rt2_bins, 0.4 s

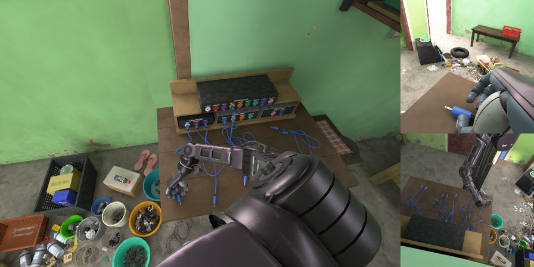R 327 -127 14, -50 22 -84, 40 91 0, 10, tips 14 23 91, 15 56 92, 6 37 63, -8 34 56, -18 32 50. Base. Head -41 54. Camera 105 -51 744, 45 -38 -81, -65 -76 0

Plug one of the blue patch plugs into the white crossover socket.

0 128 128 118 128 128 128 221 128 128 128 128 128 128 128 128 128 128 128 128 128 128 128 128 128 128 128 128
